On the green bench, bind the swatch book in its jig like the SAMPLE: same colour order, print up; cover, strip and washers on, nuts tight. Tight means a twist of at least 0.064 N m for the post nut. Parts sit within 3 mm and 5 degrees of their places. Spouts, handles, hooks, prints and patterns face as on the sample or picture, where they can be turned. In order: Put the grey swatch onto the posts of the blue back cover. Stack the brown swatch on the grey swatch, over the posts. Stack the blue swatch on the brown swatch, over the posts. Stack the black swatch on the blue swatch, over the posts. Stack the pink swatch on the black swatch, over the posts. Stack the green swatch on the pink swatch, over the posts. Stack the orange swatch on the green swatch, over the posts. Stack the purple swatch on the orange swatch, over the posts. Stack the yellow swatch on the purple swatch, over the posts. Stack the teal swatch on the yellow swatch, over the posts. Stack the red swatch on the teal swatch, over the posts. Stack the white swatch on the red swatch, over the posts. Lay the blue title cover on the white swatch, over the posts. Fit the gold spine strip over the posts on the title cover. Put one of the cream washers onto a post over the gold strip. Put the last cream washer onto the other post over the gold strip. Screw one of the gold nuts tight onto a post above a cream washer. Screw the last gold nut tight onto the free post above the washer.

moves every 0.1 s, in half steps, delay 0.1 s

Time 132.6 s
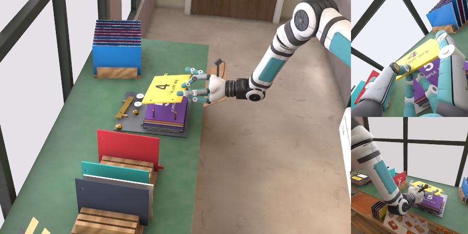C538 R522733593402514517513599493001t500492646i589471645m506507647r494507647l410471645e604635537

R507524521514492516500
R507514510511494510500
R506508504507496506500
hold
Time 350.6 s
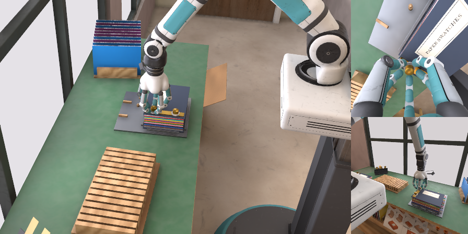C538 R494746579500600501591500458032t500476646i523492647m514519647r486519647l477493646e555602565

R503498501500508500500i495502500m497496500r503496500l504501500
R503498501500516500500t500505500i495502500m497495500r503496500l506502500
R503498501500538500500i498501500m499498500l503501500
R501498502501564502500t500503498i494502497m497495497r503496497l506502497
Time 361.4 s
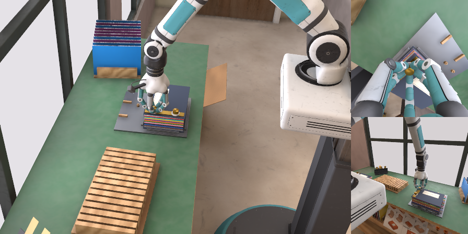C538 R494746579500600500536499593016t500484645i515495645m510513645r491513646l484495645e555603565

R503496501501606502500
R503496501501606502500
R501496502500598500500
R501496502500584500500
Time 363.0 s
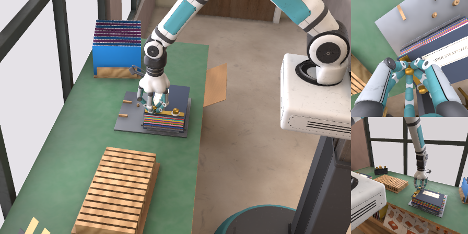C538 R494746579500600500599500511020t500482646i517494646m510515646r489514646l483494646e555603565

R503498501500402500500t500496500i503498500m503503500r498503500l497499500
R501498502500398500500i503499500r498503500
R503498501498394501500r498503500
R503498501498394501500i502500501l498499501
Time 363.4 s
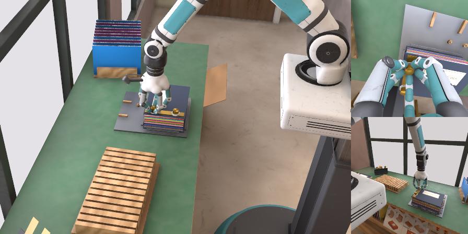C538 R494746579500600500567500574026t500479646i519493646m512517646r487516646l481493646e555603566

R503498501500394500500t500499501i502500501m501501501r499502501l498500501
R503498501500394500500t500499501m501501501
R503500501500394500500l498500500
R503498501500394500500t500499500r500501500
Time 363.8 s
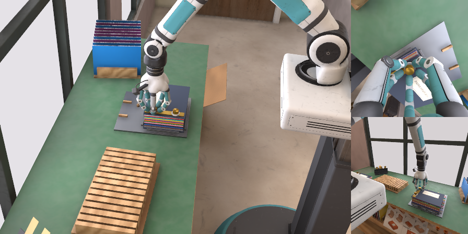C538 R494746579500600500494500600030t500477646i521493646m514518646r486518646l479493646e555603566

R500498500498394501500i501499500m500501500
R500498500498394501500
R503498501500394500500
R503498501500394500500
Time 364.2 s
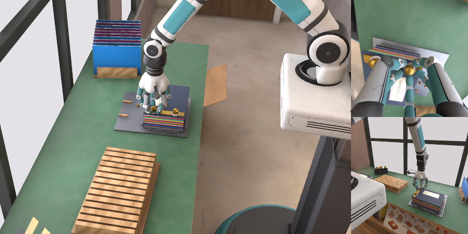C538 R494746579500600499424501565032t500476646i522493647m514519647r486519646l477493646e555603566

R503498501500396500500
R503498501500396500500
R503498501500394500500
R503498501500394500500
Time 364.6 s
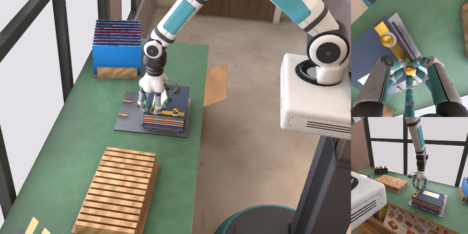C538 R494746579501600500400501492032t500476646i523492647m514519647r486519646l477493646e555603565

R503498501500394500500
R503498501500394500500
R503498501500394500500
R500498500500394500500
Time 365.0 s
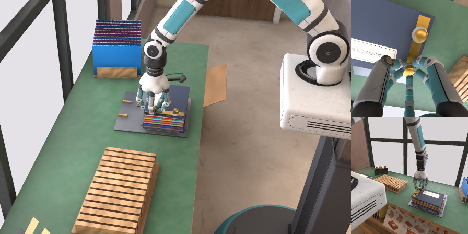C538 R494746579501600501436501423032t500476646i523492647m514519647r486519646l477493646e555603565

R500498500500394500500
R503498501498394501500
R503498501498394501500
R503498501500396500500
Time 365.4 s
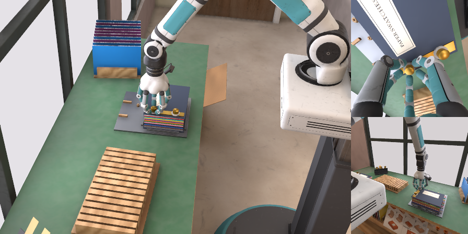C538 R494746579500600500511500401032t500476646i523492647m514519647r486519646l477493646e555602565

R503498501500400500500
R503500501500408500500
R503498501500420500500
R503498501500448500500
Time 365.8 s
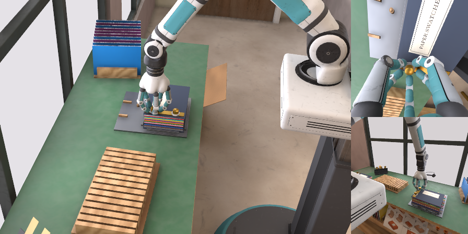C538 R494746579500600500576500434032t500476646i523492647m514519647r486519646l477493646e555602565

hold
hold
hold
hold
hold
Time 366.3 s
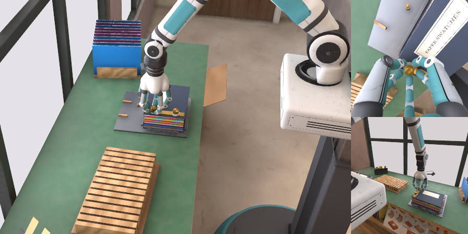C538 R494746579500600501588500453032t500476646i523492647m514519647r486519646l477493646e555602565

R501500502
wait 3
Rt500502500i498501500m498497500r501498500l502501500
R503498501498502501500t500505500i496502500m497496500r503496500l504501500
R502498499498506501500i496502500m497496500l504501500
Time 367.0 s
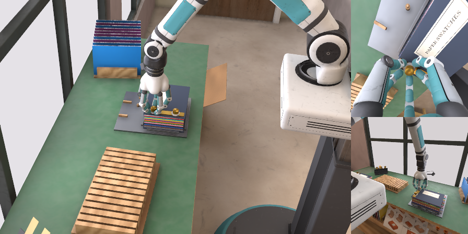C538 R494746579500600500588500453030t500477646i522493647m513518647r486519647l478493646e555603565

R503498501500516500500t500505500i495502500m497495500r503496500l504501500
R503498501500540500500t500505500i495502500r503496500l504501500
R501498502501564502500i496501500l504501500
R501498502500584500500t500503498i495502497m496495497r503496497l505502498
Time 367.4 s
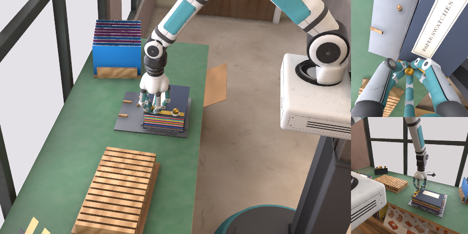C538 R494746579500600500576500435019t500483647i517495647m511514647r490514647l482494647e555603566

R502498499500598500500t500507495i489503493m491490492r507490493l510503494
R502498499500604500500t500508495i489504493m491489492r507489493l511504493
R501498502500604500500i489504493m491490492r507490493
R501496502500604500500t500510494i486505491m489488490r509487491l514505491
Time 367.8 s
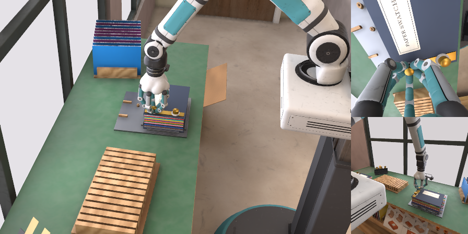C538 R494747579500600500513500401016t500484646i515495646m510512646r491513646l484494646e555603565

R501496502502604499500t500511494i485506490m488487490r509486490l515505491
R501496502502604499500
R503496501500604500500
R503496501500604500500
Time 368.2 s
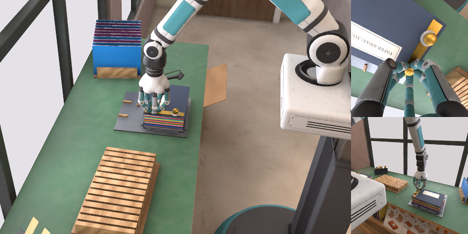C538 R494747579501600500440501420016t500484646i515495646m510512646r491513646l484494645e554603565

R503496501500604500500
R503496501500604500500
R503496501502606499500
R503496501502606499500
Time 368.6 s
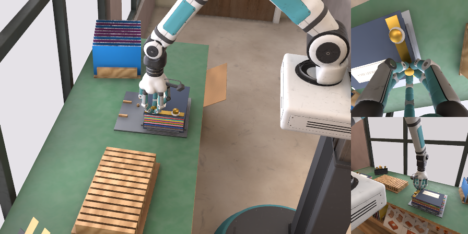C538 R494747579500600500401500486016t500484646i515495646m510512646r490513646l484494646e555603566

R503498501500604500500
R503498501500604500500
R503496501500604500500t500509495i487505492m489490492r508489492l512505493
R503498501500604500500t500508496i489505493m490492493r507490493l510505494
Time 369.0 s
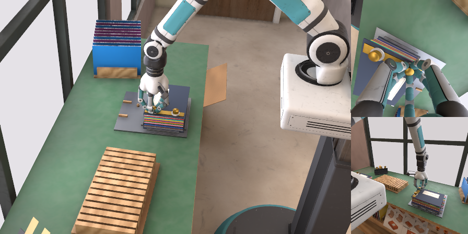C538 R494747579500600500420500560016t500484646i515495646m510512646r490513646l484494646e554603566

R503498501500606500500i488505493m490491492r508489492l511505493
R503498501500606500500t500509495i487505492m489489491r509487491l513506492
R503498501500604500500t500511494i485506491m488488490r510486490l515506491
R503498501500604500500t500508495i488505493m490491492r508489492l511504493
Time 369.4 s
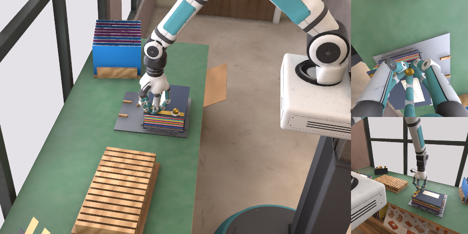C538 R494747579500600500487500599016t500484646i515495646m510512646r490513646l484495646e555603566

R503498501498604501500t500507496i490504494m490492493r507490493l510504494
R503498501498606501500i490505494m490493494l510503495
R503498501500606500500t500508496i488506493m488492493r506487493l511503494
R503498501500604500500t500510494i487508491m486491491r506485491l513502492
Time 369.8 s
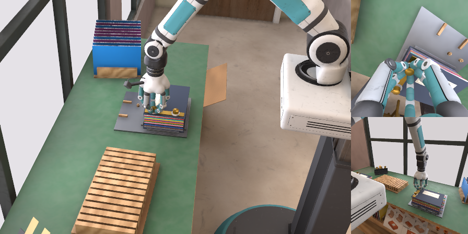C538 R494747579499600500561501580017t500484646i515494646m511512646r492515646l484497646e555603566

R503498501500604500500t500511494i485509490m485490490r507484490l516500491
R503498501500598500500t500510495i487509492m487491492r506485491l515499492
R502498499500586500500t500511494i486510490m486490491r507484490l517499491
R503498501500560500500m484491491l517498491
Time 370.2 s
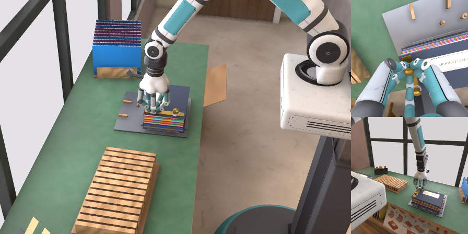C538 R494747579500600500598500518017t500484646i515494646m512511646r491514646l483497645e555603566

Rm483492490
R500498500500506500500
hold
Ri487508491m487490491l515501491
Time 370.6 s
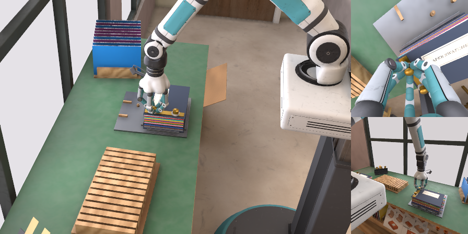C538 R494747579500600500600500500016t500484646i515495646m510512646r491514646l484496646e555603566

Rt500505497i494504496m493496496r503492496l508500496
R502498499499502503500t500499500i500499500m500499500r500500501l500500501
R502498499499484503500i501500500m500501500r499500500l499500500
R501498502500454500500t500499500i501500500m500501500r498500500l499499500
R501498502500426500500i501500500m500501500r498501500
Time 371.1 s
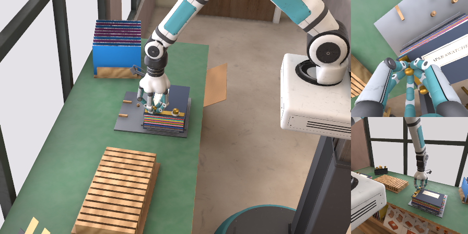C538 R494747579499600500600501504019t500482646i516494646m511513646r491515646l483496646e555603566

R502498499500410500500t500499500i502500500m501501500l499499500
R503498501500402500500t500496500i504499500m503503499r498504499l496499499
R503498501500398500500m503503499
R503498501498396501500i503499500m503503500r498503500l497499500
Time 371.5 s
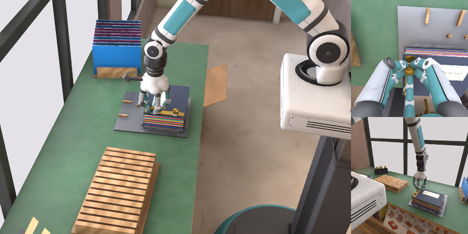C538 R494747579500600500578500563022t500480646i518494646m511515646r489516646l481495646e555603566

R503498501498396501500t500498500i503499501m502503501r498501501
R501498502500402500500r498501501l499499501
R501498502500414500500
R503498501500438500500i501500500l499499501
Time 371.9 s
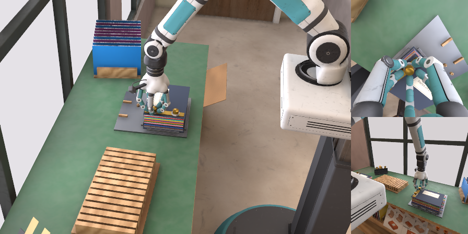C538 R494747579500600499513501599030t500477646i522493646m514518646r487519646l478494646e555603566

R503498501500470500500m500501500
R503498501
hold
Rt500499501
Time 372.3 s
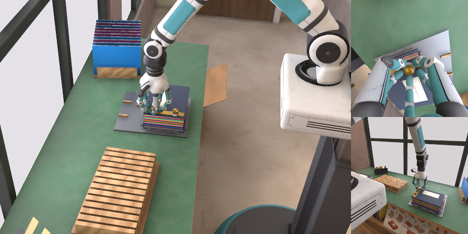C538 R494747579500600500484500599031t500477646i522493646m514519646r486519646l477493647e555603566

R503500501500502500500t500502501i497501500m498498500r501498500l503501500
Rt500504500i496501500m497496500r503496500l505501500
R503498501500506500500t500505500i496502500l505501500
R503498501500510500500t500505500i495502500m497496500r503496500l505501500
R503498501500522500500t500505500i495502500m497496500r503496500l505501500
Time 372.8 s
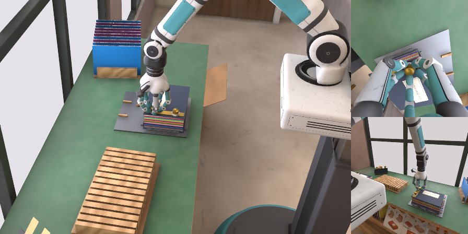C538 R494747579500600500486500599024t500480647i519494647m512516647r488517647l481494647e554603566

R503498501500544500500t500503498i495501497m497496497r503496497l505502497
R501498502500568500500t500507495i489503493m494491493r506491493l511504493
R501500502500588500500t500510493i486505491m492489491r508488491l514504491
R503498501500600500500i486507491m490489492r507488492l515502491
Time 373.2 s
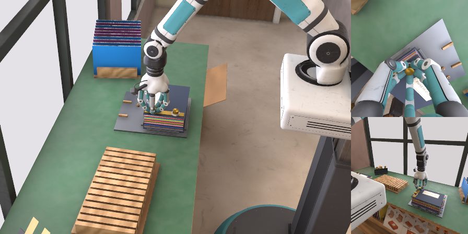C538 R494747579500600500518500598017t500483646i516493646m511513645r491514645l484496646e554603566

R503498501501604502500t500506497i492508495m491494495r503491496l512498495
R501498502501606502500t500507497i491510494m488494494r502489495l514496494
R503498501500606500500t500508496i490510493m488493493r502487494l515497493
R501498502500598500500t500509495i489510492m489491492r501486493l516497491
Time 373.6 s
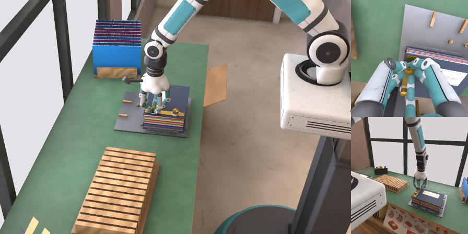C538 R494747579500600500581501558017t500483646i515493645m510513645r494515645l483497646e555603566

R500498500500584500500t500511494i487508491m490489491r501485492l518498490
R501498502500560500500i486508491
R501498502500530500500r502485492
Rt500510494l516502490
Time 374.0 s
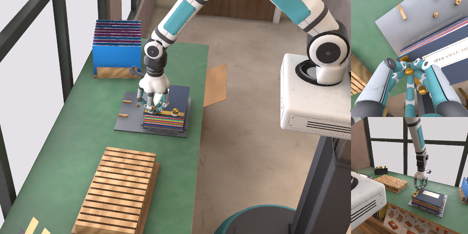C538 R494747579500600499600500501016t500484646i515495645m510513645r493514645l485494646e555603566

hold
hold
Rt500506497i493505495m494494495r502492496l509502495
Rt500501500i499500500m499499500r500499500l501500500
R503496501t500499500i501500500m500501500r499500500l499500500
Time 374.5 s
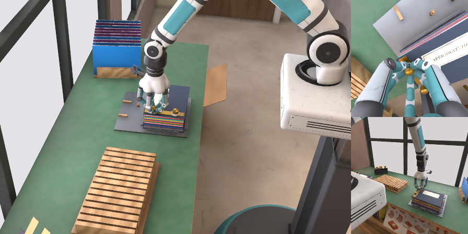C538 R494747579500600500600500498017t500484645i515495645m510513645r493515645l484494646e555603566

Rm501501500r499500500l499499500
Rt500499500i501500500
Rt500499500i501500500m501501500r499500500l499499500
Rt500496500i504499500m502503500r497502500l497498500
Rr497503500l497499500
Rr498502500
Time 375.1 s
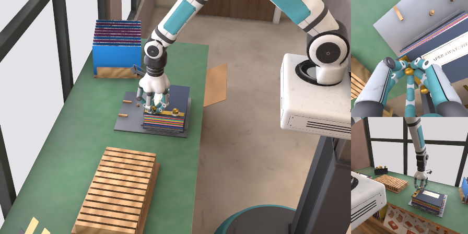C538 R494747579500600500600500497022t500481646i518494646m511515645r492516646l482493646e555603566

Rt500498500i502500500m501502500r497501500l498500500
Ri502500501m501502501r497501501l498500501
R503494501t500499501m501502501r497501501
R503488501t500499501l498500501
